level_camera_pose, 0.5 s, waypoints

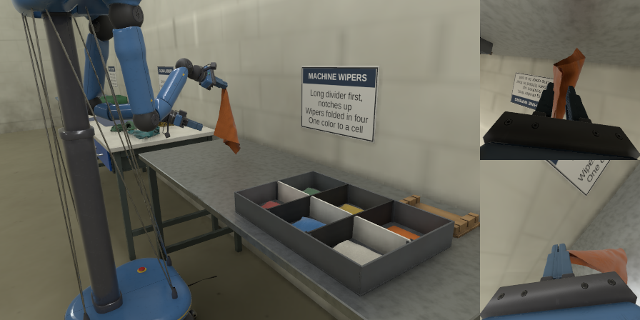R -82 131 1672, 72 42 56, 13 70 -70, 2. L -208 319 1643, 90 41 15, -16 0 99, 26. Base. Camera 512, -1 29 96, 100 5 0
R480533668572542556513570430002 L448580661590541515484500599026 B500500500

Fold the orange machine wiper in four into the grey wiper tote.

R480533668572542556514570430000 L448580661590541514484500599026
